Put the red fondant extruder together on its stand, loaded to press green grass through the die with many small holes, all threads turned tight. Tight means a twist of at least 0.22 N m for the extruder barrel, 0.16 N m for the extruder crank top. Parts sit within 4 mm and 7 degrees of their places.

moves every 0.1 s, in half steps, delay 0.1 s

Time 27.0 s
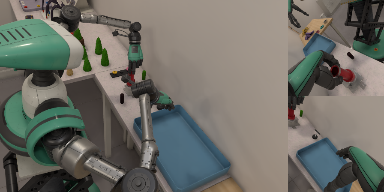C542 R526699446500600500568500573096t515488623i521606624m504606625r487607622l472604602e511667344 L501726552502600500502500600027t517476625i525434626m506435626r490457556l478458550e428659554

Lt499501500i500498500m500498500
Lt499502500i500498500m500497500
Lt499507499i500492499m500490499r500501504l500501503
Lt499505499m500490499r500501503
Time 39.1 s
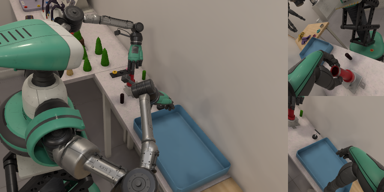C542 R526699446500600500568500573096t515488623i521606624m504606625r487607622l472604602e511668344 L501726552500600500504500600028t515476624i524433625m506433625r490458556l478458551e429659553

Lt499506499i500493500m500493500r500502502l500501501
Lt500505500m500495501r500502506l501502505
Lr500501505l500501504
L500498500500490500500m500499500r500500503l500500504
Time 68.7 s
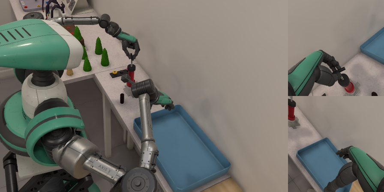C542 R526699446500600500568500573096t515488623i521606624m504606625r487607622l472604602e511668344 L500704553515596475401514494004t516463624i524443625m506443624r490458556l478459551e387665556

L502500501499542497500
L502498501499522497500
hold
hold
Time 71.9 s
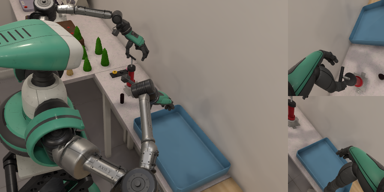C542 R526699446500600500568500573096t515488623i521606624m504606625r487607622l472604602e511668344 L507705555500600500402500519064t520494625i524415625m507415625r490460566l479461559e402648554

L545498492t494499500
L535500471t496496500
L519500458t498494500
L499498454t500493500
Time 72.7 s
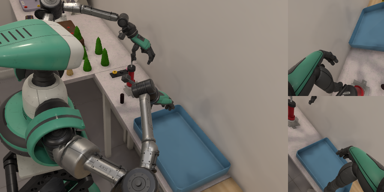C542 R527699446500600500568500573096t515488623i521606624m504606625r487607622l472604602e511668344 L512705546500600500402500520057t510487624i524415625m507415625r490460566l479461559e405645553

L464502531t505505501
L484502544t502507501
L505502547t499507500
L525500540t497506500
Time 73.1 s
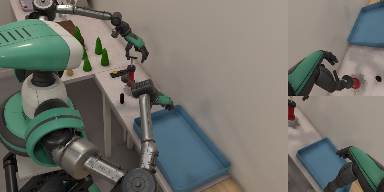C542 R526699446500600500568500573096t515488623i521606624m504606625r487607622l472604602e511668344 L505706552500600500402500519060t520490625i524415625m507415625r490460566l479461559e399649554

L541500526t495504500
L546500501t494501500
L543500482t494498500
L529498465t496495500
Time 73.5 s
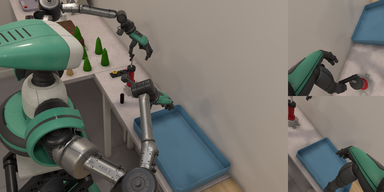C542 R526699446500600500568500573096t515488623i521606624m504606625r487607622l472604602e511668344 L512706556500600500402500519067t517497624i524415625m507415625r490460566l479461559e406647554

L512498455500500500500t499494500
L490498454t502493500
L473500461t504493500
L457500478t506496500e457500500
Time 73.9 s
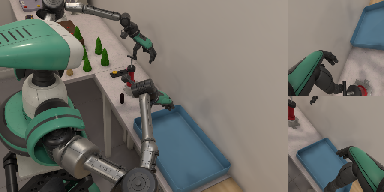C542 R526699446500600500568500573096t515488623i521606624m504606625r487607622l472604602e511668344 L515706548500600500402500520063t509493624i524415625m507415625r490460566l479461559e409644552

L453502496t506500501e453510503
L467500503t506503501
L485502503t503505501
Lt501506500
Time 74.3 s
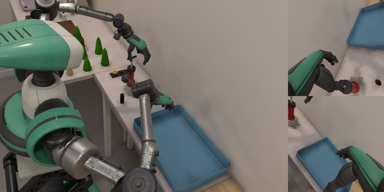C542 R526699446500600500568500573096t515488623i521606624m504606625r487607622l472604602e511668344 L507706546500600500402500519057t517487624i524415625m507415625r490460566l479461559e401645553

Lt499506500
Lt498506500
hold
Lt497505500
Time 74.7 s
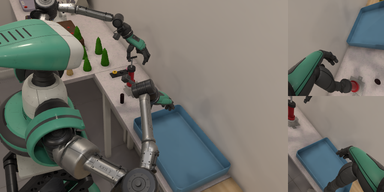C542 R526699446500600500568500573096t515488623i521606624m504606625r487607622l472604602e511668344 L507706546500600500402500519060t518490625i524415625m507415625r490460566l479461559e401645553

hold
Lt497504499
hold
Lt497503499
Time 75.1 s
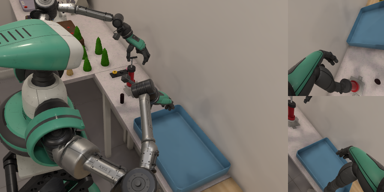C542 R526699446500600500568500573096t515488623i521606624m504606625r487607622l472604602e511668344 L507706546500600500402500519063t516493625i524415625m507415625r490460566l479461559e401645553

hold
Lt497501500
hold
L499500502
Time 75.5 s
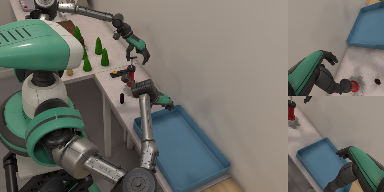C542 R526699446500600500568500573096t515488623i521606624m504606625r487607622l472604602e511668344 L507706546500600500402500519064t515493624i524415625m507415625r490460566l479461559e401645553

L491500513t497500500
L485500526
L487500534t497500500
L496500534
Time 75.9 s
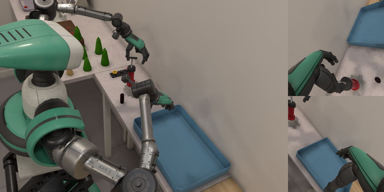C542 R526699446500600500568500573096t515488623i521606624m504606625r487607622l472604602e511668344 L506706548500600500402500519062t515492624i524415625m507415625r490460566l479461559e399647553

L506500532
L512500529
L515500523t489502499
L514500521
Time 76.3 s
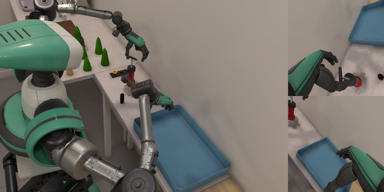C542 R526699446500600500568500573096t515488623i521606624m504606625r487607622l472604602e511668344 L506706553499600500402499519064t525494625i524415625m507415625r490460566l479461559e401648554

hold
L506500514t484496500
Lt481495500
Lt481494499
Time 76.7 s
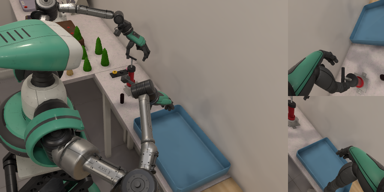C542 R526699446500600500568500573096t515488623i521606624m504606625r487607622l472604602e511668344 L507706554499600499402499518067t527497624i524415625m507415625r490460566l479461559e402647554

L503500511t479493499
L495500504t478492499
L489498495t476491499
L488496485t475491498
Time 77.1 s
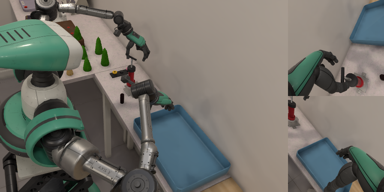C542 R526699446500600500568500573096t515488623i521606624m504606625r487607622l472604602e511668344 L506706553500600500402500518064t523494624i524415625m507415625r490460566l479461559e400648554

L493490478t476493497
L497474485
L501454494
L496428494t491496498
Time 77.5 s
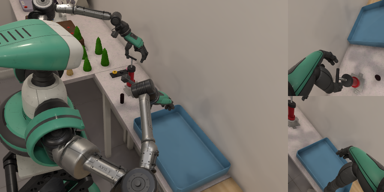C542 R526699446500600500568500573096t515488623i521606624m504606625r487607622l472604602e511668344 L504703550500600500402500518060t505490623i524415625m507415625r490460566l479461559e397647553

L489412483t504501501
L474412464t514504502
L459424448t514505502
L459444449t509503501
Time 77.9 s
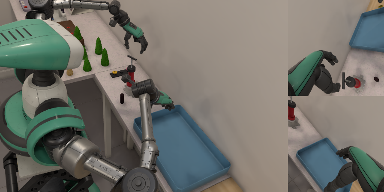C542 R526699446500600500568500573096t515488623i521606624m504606625r487607622l472604602e511668344 L502689546500600500402500519059t505489623i524415625m507415625r490460566l479461559e395645552

L468462461
L483482480
L495494493t501500500
hold
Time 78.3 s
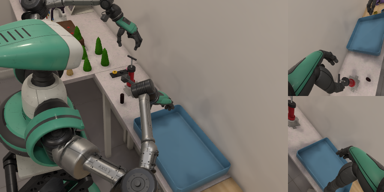C542 R526699446500600500568500573096t515488623i521606624m504606625r487607622l472604602e511668344 L495680538500600500402500519062t514492624i524415625m507415625r490460566l479461559e389645551

hold
hold
hold
hold
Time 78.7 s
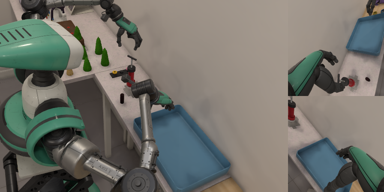C542 R526699446500600500568500573096t515488623i521606624m504606625r487607622l472604602e511668344 L495680538500600500402500519062t515492624i524415625m507415625r490460566l479461559e389645551

hold
hold
hold
hold
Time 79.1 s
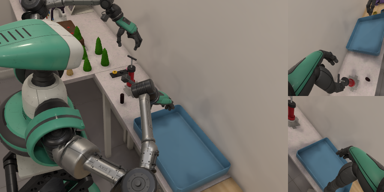C542 R526699446500600500568500573096t515488623i521606624m504606625r487607622l472604602e511668344 L495680538500600500402500519062t515492624i524415625m507415625r490460566l479461559e389645551

hold
hold
hold
hold
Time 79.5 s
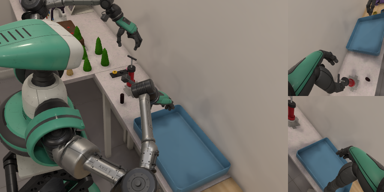C542 R526699446500600500568500573096t515488623i521606624m504606625r487607622l472604602e511668344 L495680538500600500402500519062t515492624i524415625m507415625r490460566l479461559e389645551

done
